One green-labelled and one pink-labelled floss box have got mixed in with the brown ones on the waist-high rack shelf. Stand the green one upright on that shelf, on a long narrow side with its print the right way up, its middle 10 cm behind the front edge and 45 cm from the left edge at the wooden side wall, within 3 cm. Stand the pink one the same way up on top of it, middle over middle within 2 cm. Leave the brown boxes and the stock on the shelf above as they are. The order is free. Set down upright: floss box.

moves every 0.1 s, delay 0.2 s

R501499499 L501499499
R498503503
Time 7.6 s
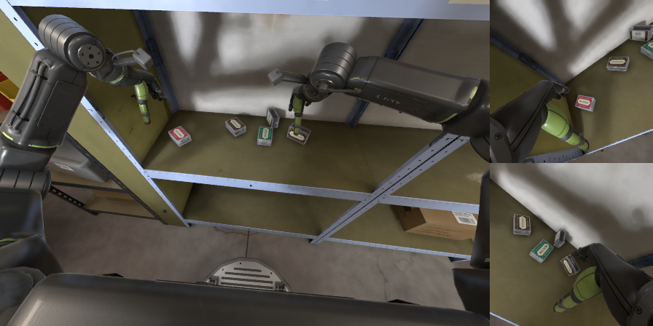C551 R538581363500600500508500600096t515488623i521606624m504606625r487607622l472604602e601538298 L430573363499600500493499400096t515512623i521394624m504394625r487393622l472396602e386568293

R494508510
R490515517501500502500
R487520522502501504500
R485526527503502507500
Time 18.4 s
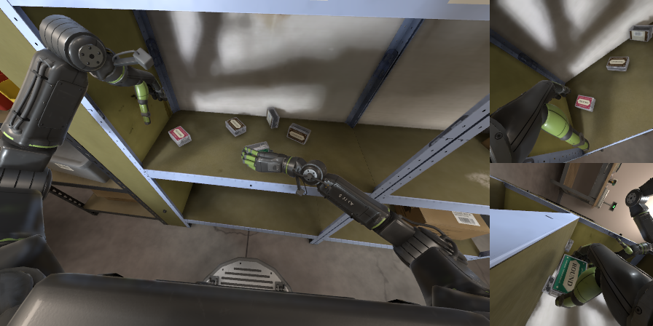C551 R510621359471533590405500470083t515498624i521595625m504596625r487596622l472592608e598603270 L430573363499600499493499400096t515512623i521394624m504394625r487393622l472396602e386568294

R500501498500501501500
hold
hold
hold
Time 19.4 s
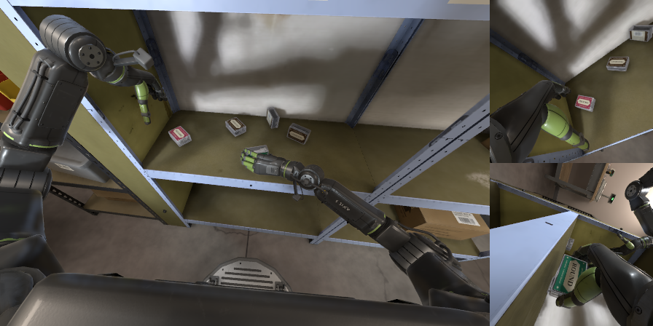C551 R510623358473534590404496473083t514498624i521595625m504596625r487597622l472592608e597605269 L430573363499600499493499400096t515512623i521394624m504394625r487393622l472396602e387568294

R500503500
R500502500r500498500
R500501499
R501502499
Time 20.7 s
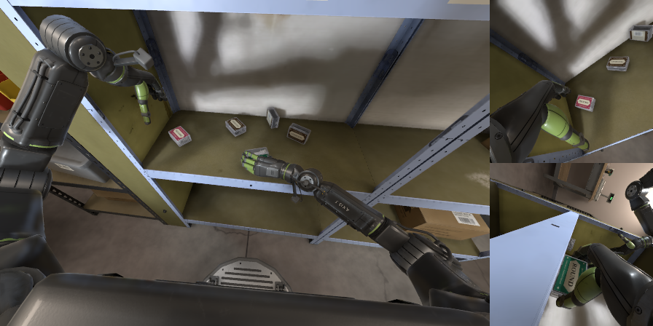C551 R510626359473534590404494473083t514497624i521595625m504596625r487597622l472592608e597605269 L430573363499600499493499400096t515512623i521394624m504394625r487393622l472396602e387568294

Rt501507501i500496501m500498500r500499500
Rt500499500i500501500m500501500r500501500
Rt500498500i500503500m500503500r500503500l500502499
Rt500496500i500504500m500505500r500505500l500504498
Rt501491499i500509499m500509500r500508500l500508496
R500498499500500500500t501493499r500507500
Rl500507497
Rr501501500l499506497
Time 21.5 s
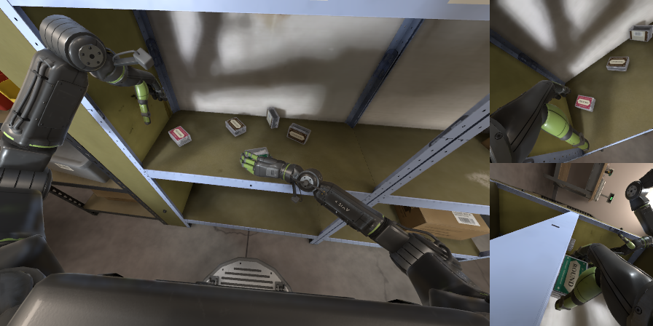C551 R510626358473534590404494473096t514489623i521604625m504604625r487605622l473595607e597605269 L430573363499600499493499400096t515512623i521394624m504394625r487393622l472396602e387568294

R502496496l499507496 L500499492500499500500
R503491492 L499501482500496499500
R505485487 L497505478501493498500
R507479483l499504498 L496510481501489498500
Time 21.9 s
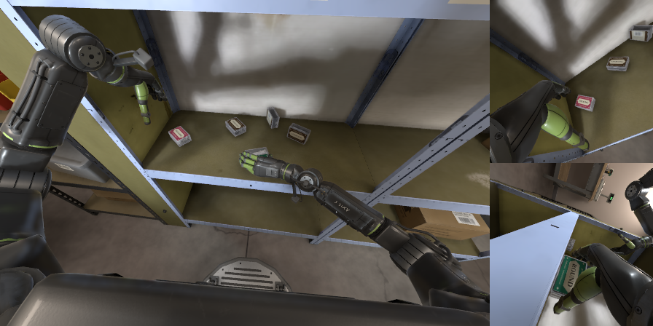C551 R510625358472534590404494473096t515487623i521606624m504606625r488607622l473600604e598605268 L430573361500600499494499400096t515512623i521394624m504394625r487393622l472396602e385568291

R513477479498499498500 L496518494501485497500
R521476476496498496500 L497524509501483496500
R528482473494498493500 L497529523501482496500
R532491471492497490500 L497530532501482497500
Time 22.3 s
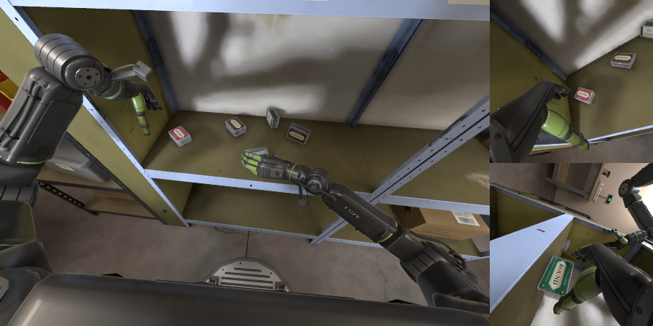C551 R514617350472536589404496472096t515487623i521606624m504606625r488607622l472604603e605602262 L428580357504600502512501401096t515512623i521394624m504394625r487393622l472396602e383572287

R534500470493499492500e532471479 L497531537501482497500
R535506470495503496500e530472470 L498532540502482496500
R532509473498504499500e526474467 L498532540502482497500
R528508477500504501500 L499533540502483497500
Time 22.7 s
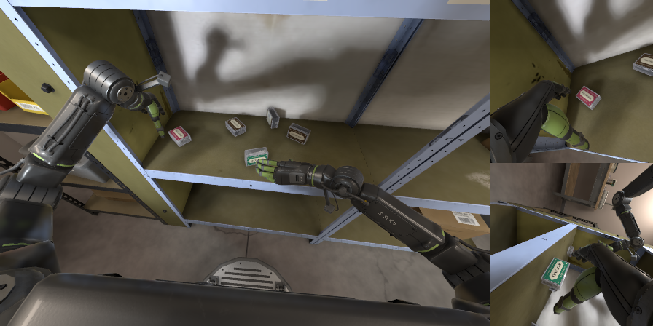C551 R528615337476548584404504471096t515487623i521606624m504606625r488607622l472604602e618591253 L427593371509600504539501408096t515512623i521394624m504394625r487393622l472396602e390578293

R523507483 L499529535502485497500
R518506488501501501500 L499526529502487498500
R510503494 L499521520502489498500
R504501497 L500516511501492499500
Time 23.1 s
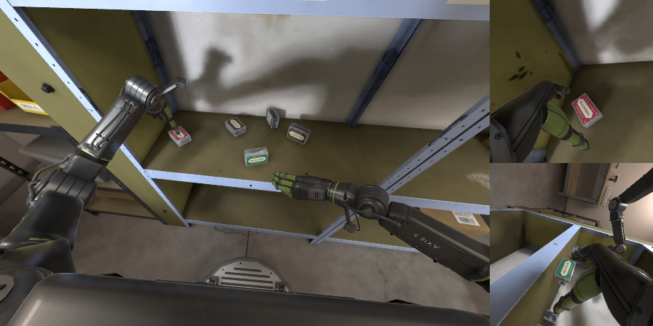C551 R539618329479548585403503475096t515487623i521606624m504606625r488607622l472604602e625580243 L426607387512599509560500420096t515512623i521394624m504394625r487393622l472396602e401583300

L500510505501495499500
hold
hold
hold
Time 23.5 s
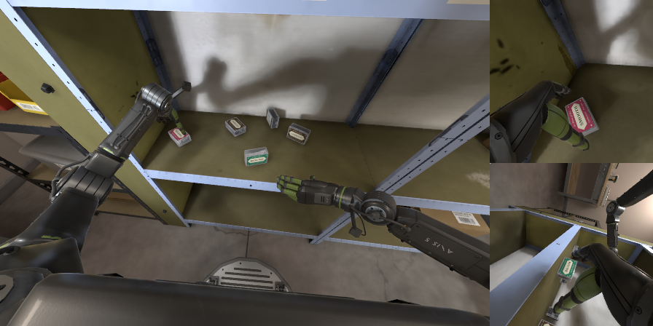C551 R541619328479548585403502475096t515487623i521606624m504606625r488607622l472604602e626579242 L426613392513598512567500426096t515512623i521394624m504394625r487393622l472396602e404585301

hold
R499499500
R498499500 L499498498
hold
hold
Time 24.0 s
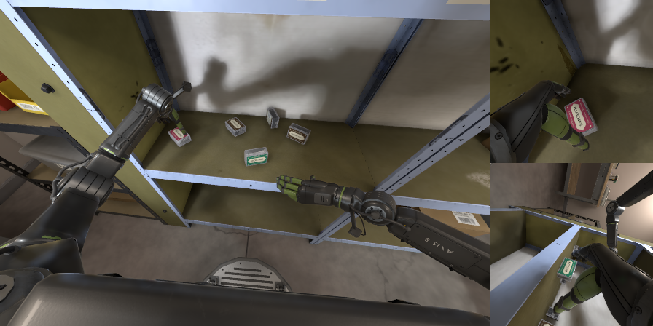C551 R541619328479548585403502475096t515487623i521606624m504606625r488607622l472604602e626580242 L426613392513598512567500426096t515512623i521394624m504394625r487393622l472396602e404585301

hold
L496501499
L492504498
L492509498
L494514498
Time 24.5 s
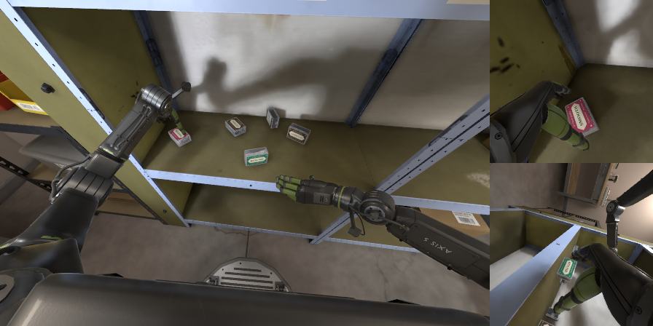C551 R541619328479548585403502475096t515487623i521606624m504606625r488607622l472604602e626580242 L425613392513598512567500426096t515512623i521394624m504394625r487393622l472396602e403585300

L497517499
L499518500
L500517500
L500513500
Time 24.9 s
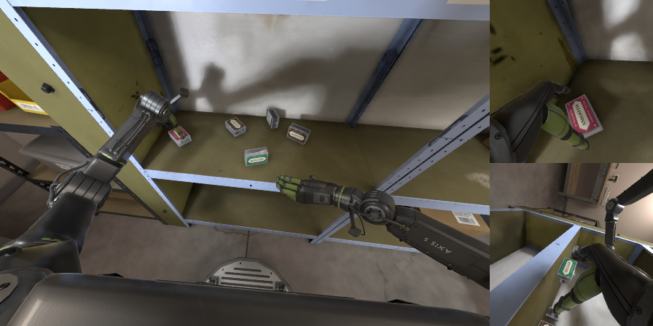C551 R541619328479548585403502475096t515487623i521606624m504606625r488607622l472604602e626580242 L423620391513598512567500426096t515512623i521394624m504394625r487393622l472396602e403587298

L501509499
L501506499
L500503499
hold
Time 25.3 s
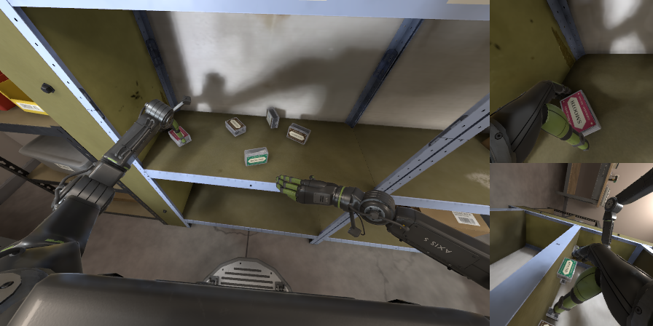C551 R541619328479548585403502475096t515487623i521606624m504606625r488607622l472604602e626580242 L423626392513598512567500426096t515512623i521394624m504394625r487393622l472396602e404589297

hold
hold
Lt500489501i500511501m500512500r500512500l500509505
hold
Lt500493501i500511500m500512500r500511500l501509504
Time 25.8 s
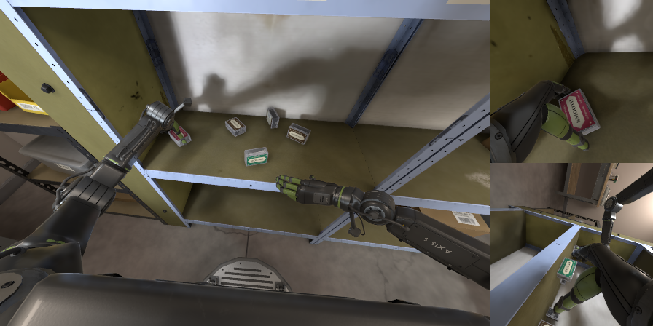C551 R541619328479548585403502475096t515487623i521606624m504606625r488607622l472604602e626580242 L423627392513598512567500426096t515512623i521395624m504394625r488394622l472396602e404589297

Lt500499500i500499500m500501500r500506500
Lt500492502i500501501r500503500
Lt500483502i500505501m500501500r500501500
Lt499480501i500508501m500503500
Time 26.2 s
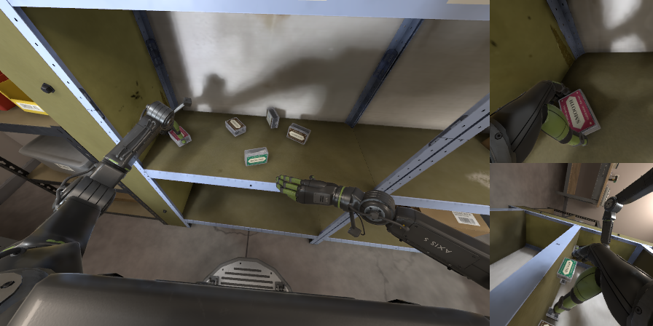C551 R541619328479548585403502475096t515487623i521606624m504606625r488607622l472604602e626580242 L423627392513598512567500426086t516505624i521404625m504405625r487406622l473407608e404589297

Lt499483501i500509501m500505500
L501495499e498496502
L502489499500500501500r501504500
L504485498501502503500
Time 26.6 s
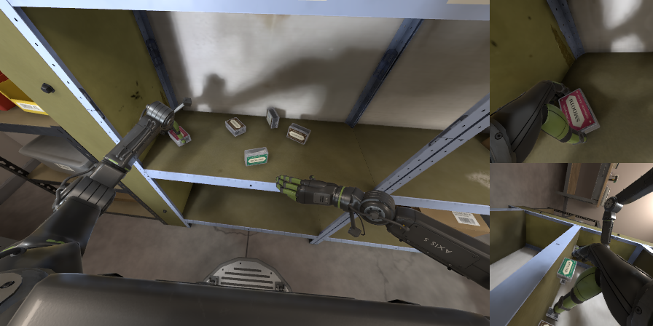C551 R541619328479548585403502475096t515487623i521606624m504606625r488607622l472604602e626580242 L423626391513598512567500426082t515501625i521404626m504403625r487405621l473407608e403589297

L508485496502505505500
L512484494502508508500
L516483493503510511500
L519483492504511512500
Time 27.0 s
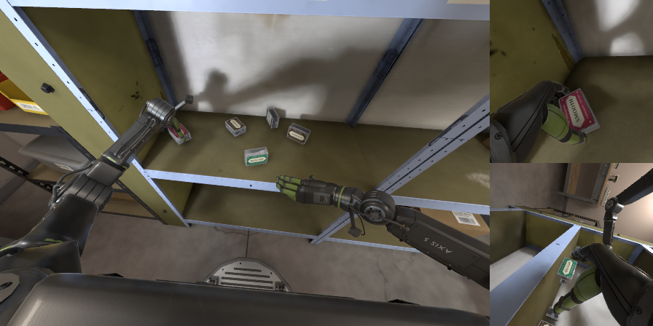C551 R541619328479548585403502475096t515487623i521606624m504606625r488607622l472604602e626580242 L425621391508599513564505423082t515501625i521404626m504403625r487405621l473407608e403587298

L521484491505512513500
L523485490505512514500
L524487489504512514500
L525488489504513513500
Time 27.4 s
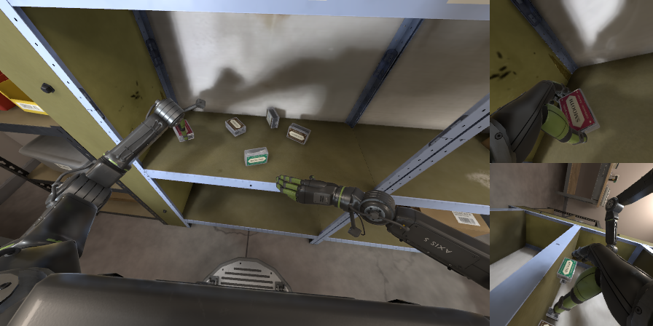C551 R541619328479548585403502475096t515487623i521606624m504606625r488607622l472604602e626580242 L433614387492598519547521414082t515501625i521404626m504403625r487405621l473407608e402587298

L525489489504513513500
L525490489504512513500e502497504
L525490489505512513500e503497504
L525491488505512514500e504498504
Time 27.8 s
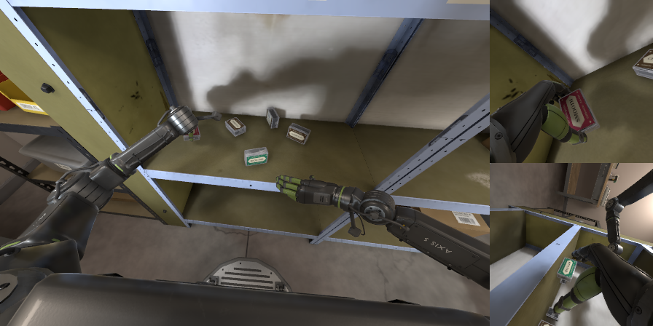C551 R541619328479548585403502475096t515487623i521606624m504606625r488607622l472604602e626580242 L443609383477593528525533409082t515501625i521404626m504403625r487405621l473407608e403586299

L526492488504512513500
L526493488504512513500
L525492488504513513500
L525493488504513514500
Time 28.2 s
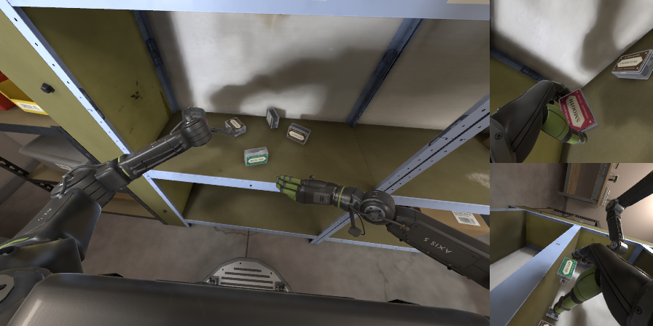C551 R541619328479548585403502475096t515487623i521606624m504606625r488607622l472604602e626580242 L454606379465585539501542409082t515501625i521404626m504403625r487405621l473407608e405586301

L525494489505512513500
L525495488505512513500
L525495488504512513500
L525495488504512514500e506495507
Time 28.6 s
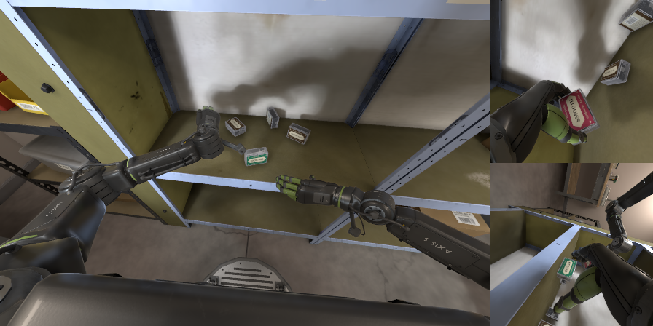C551 R541619328479548585403502475096t515487623i521606624m504606625r488607622l472604602e625580242 L465603375457574552475546415082t515501625i521404626m504403625r487405621l473407608e408586303

L524495488505513514500
L524496488505513513500
L524497488504512513500
L524497488504512513500
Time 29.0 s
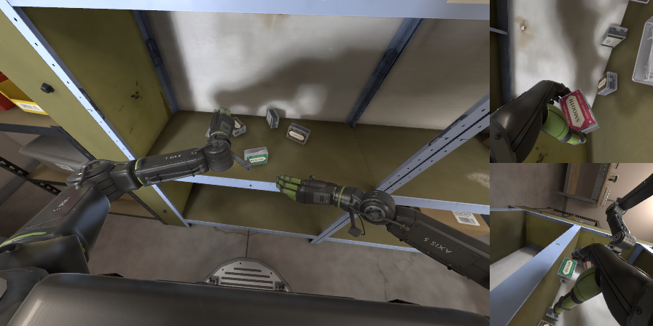C551 R541619328479548585403502475096t515487623i521606624m504606625r488607622l472604602e625580242 L476601371454560565450543425082t515501625i521404626m504403625r487405621l473407608e411584305

L523497488504512513500
L522498489505512514500e507494506
L522499489505513513500e506493506
L522499489504513513500e507494506
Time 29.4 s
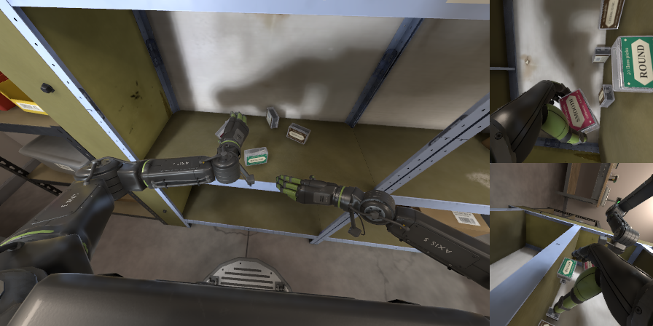C551 R541619328479548585403502475096t515487623i521606624m504606625r488607622l472604602e625580242 L486600366456547577430535438082t515501625i521404626m504403625r487405621l473407608e415583308

L522500489504512513500e507494506
L521500489504512513500
L520501490504512514500
L518503491504512513500
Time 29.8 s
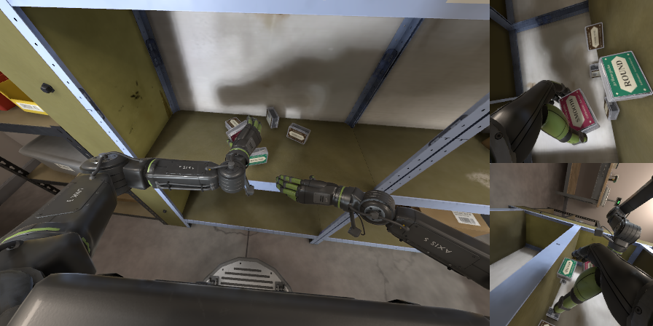C551 R541619328479548585403502475096t515487623i521606624m504606625r488607622l472604602e625579242 L497599362464533587414523455082t515501625i521404626m504403625r487405621l473407608e418580310

L516504492504511512500
L513504493504510510500
L509505494503508509500
L506505496502506506500
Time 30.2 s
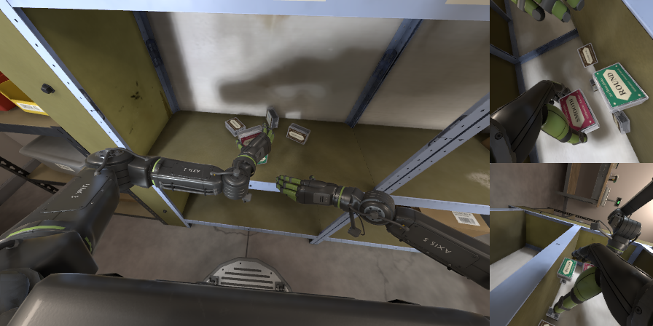C551 R541619328479548585403502475096t515487623i521606624m504606625r488607622l472604602e625580242 L505601359474522594404507472082t515501625i521404626m504403625r487405621l473407608e420579312

L504506497501504503500
L502505498
L500503499
L499500499500500500500
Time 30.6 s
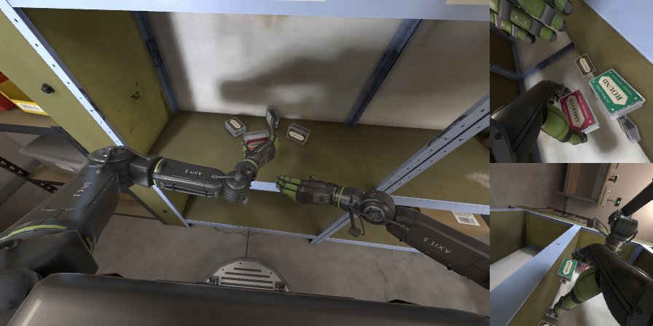C551 R541619328479548585403502475096t515487623i521606624m504606625r488607622l472604602e625580242 L508604357480517597402500480082t515501625i521404626m504403625r487405621l473407608e420579312

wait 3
L499499500
L498499500t499485501i499509501r501504501
hold
hold
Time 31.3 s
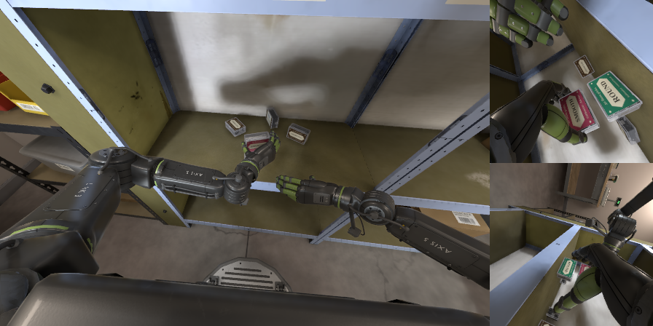C551 R541619328479548585403502475096t515487623i521606624m504606625r488607622l472604602e625580242 L508604357481517597402500480082t515501625i521404626m504403625r488405621l473407608e420579312

hold
L499500499
L499501499
L499503499e502499501
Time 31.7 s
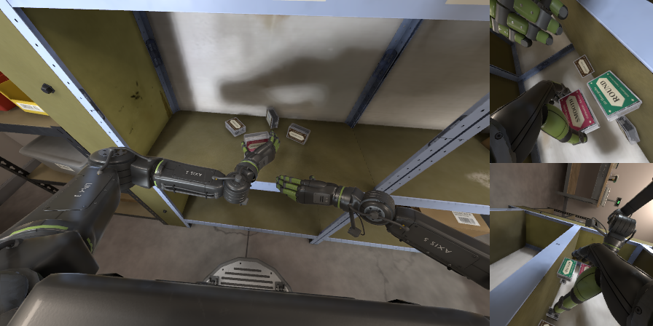C551 R541619328479548585403502475096t515487623i521606624m504606625r488607622l472604602e625580242 L508604357481517597402500480082t515502625i521404626m504404625r488405622l473407608e420579312

L500503498
L500503498499500499500
L499503498
L499503499
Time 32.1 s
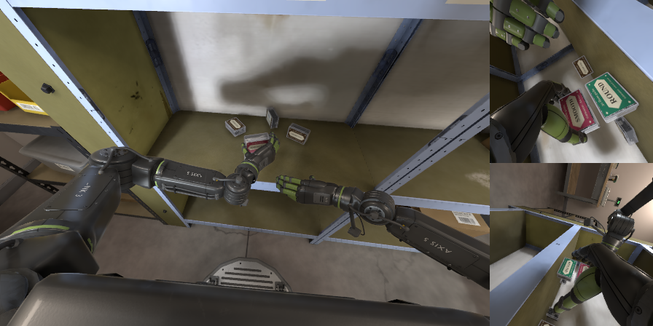C551 R541619328479548585403502475096t515487623i521606624m504606625r488607622l472604602e625580242 L508606357481518596402501480082t515502625i521404626m504404625r488405622l473407608e420579312

L499502499
L499502499
L499502499
L499502499
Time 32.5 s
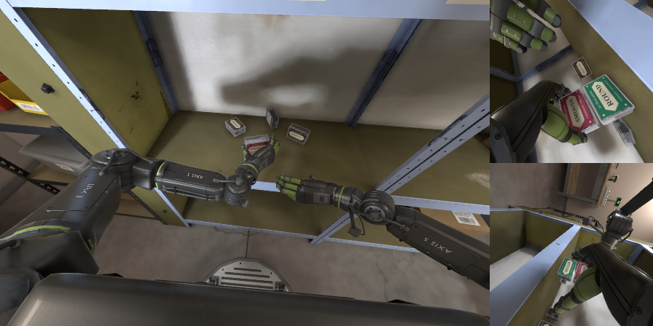C551 R541619328479548585403502475096t515487623i521606624m504606625r488607622l472604602e625580242 L508607357481519596402501480082t515502625i521404626m504404625r488405622l473407608e420580312

L499502499
L499502500
L499501500
L499502499t499485501m501505500r500503500
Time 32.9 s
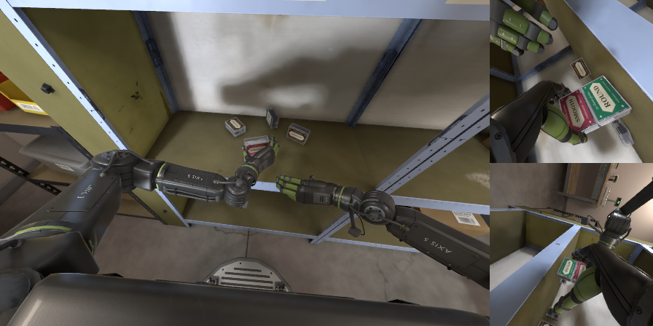C551 R541619328479548585403502475096t515487623i521606624m504606625r488607622l472604602e625580242 L508609357481519596402501480082t515502625i521404626m504404625r488405622l473407608e420581311

L499499500
hold
L499499499
L499499499
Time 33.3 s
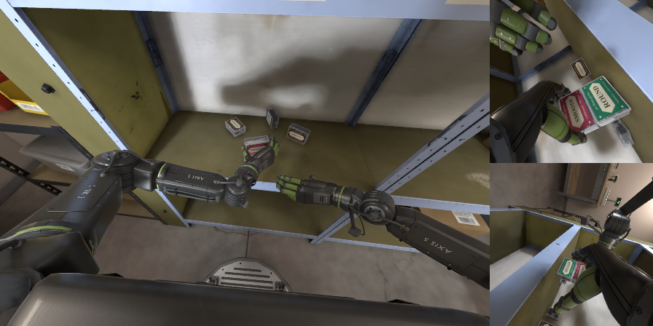C551 R541619328479548585403502475096t515487623i521606624m504606625r488607622l472604602e625580242 L508609357481519596402501480082t514502625i521404626m504404625r487405622l473407608e420581311

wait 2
Lt501487501i500508501m500505500
Lt500494501i500503501m500502500r500501500
Lt499500500i500499500m500499500r500499500
Lt500502500i500497500m500497500r500497500l500497499
Lt500504500i500496500m500495500r500495500l500495498
Lt500509499i500492499m500491500r500490500l500488494
Lm500493500l500491495
Lr501495500l499494497
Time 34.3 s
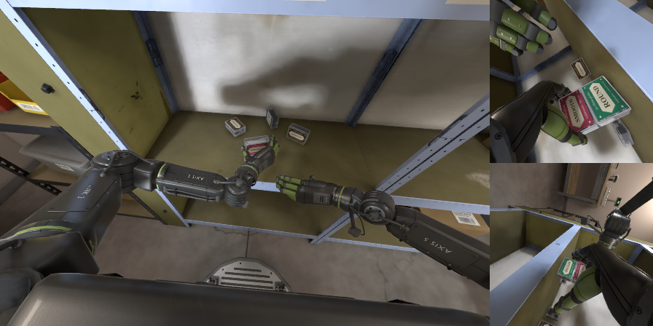C551 R541619328479548585403502475096t515487623i521606624m504606625r488607622l472604602e625580242 L508609357481519596402501480092t514506624i521399625m504399625r487400622l473403606e420581311

hold
hold
Lt501500500l500501500
hold
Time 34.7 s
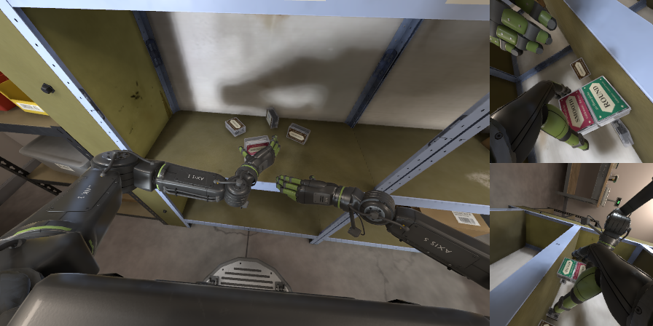C551 R541619328479548585403502475096t515487623i521606624m504606625r488607622l472604602e625580242 L508609357481519596402501480096t514512623i521395624m504394625r488393622l472395602e420581311

hold
hold
hold
hold
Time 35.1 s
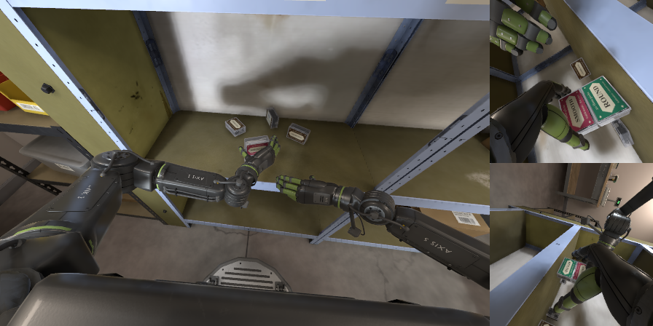C551 R541619328479548585403502475096t515487623i521606624m504606625r488607622l472604602e625580242 L508609357481519596402501480096t515512623i521395624m504394625r488393622l473399604e420581311

hold
L499497496
L500493492
L501488487
L502484483
L503480478
L504476473
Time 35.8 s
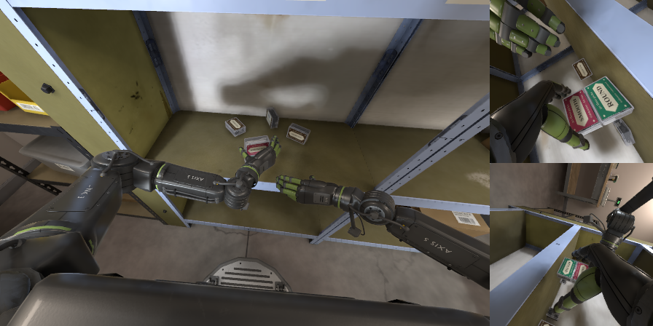C551 R541619328479548585403502475096t515487623i521606624m504606625r488607622l472604602e625580242 L509605353481519596402501480096t515512623i521395624m504394625r488393622l473399604e421581312

L504477469e512498504
L502480465e514499504
L501484466
L500489470
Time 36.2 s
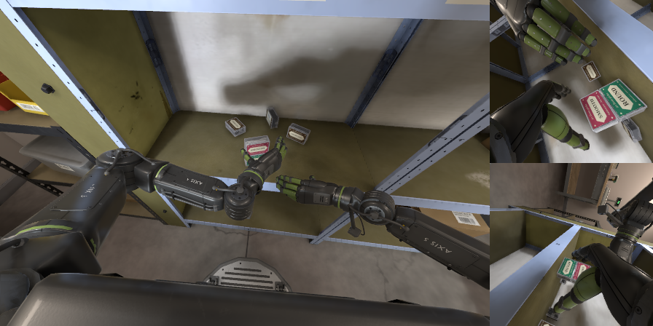C551 R541619328479548585403502475096t515487623i521606624m504606625r488607622l472604602e625580242 L511596341481519596402501480096t515512623i521395624m504394625r488393622l473399604e426580313

L500492476
L500494482
L499496489
hold
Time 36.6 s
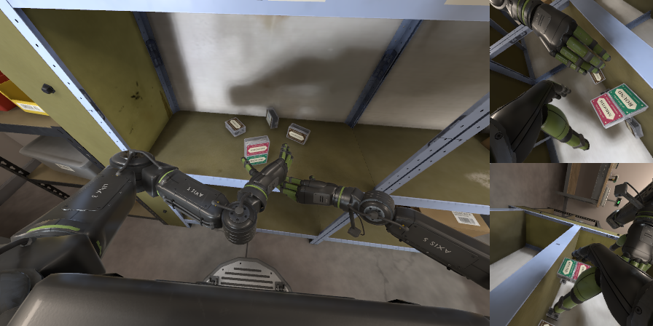C551 R541619328479548585403502475096t515487623i521606624m504606625r488607622l472604602e625580242 L511592330481519596402501480096t515512623i521395624m504394625r488393622l473399604e431583313

hold
hold
hold
hold
hold
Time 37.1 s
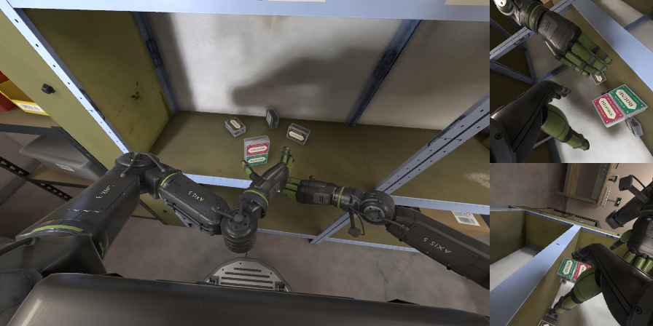C551 R541619328479548585403502475096t515487623i521606624m504606625r488607622l472604602e625580242 L511591328481519596402501480096t515512623i521395624m504394625r488393622l473398604e431583313

L500500500
hold
hold
hold
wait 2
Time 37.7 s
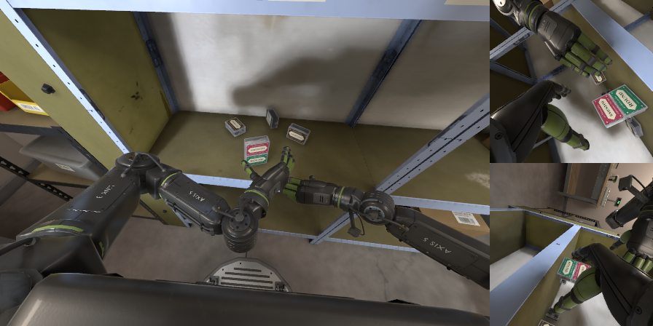C551 R541619328479548585403502475096t515487623i521606624m504606625r488607622l472604602e625580242 L511592328481519596402501480096t515512623i521395624m504394625r488393622l473398604e432583313

hold
hold
hold
hold
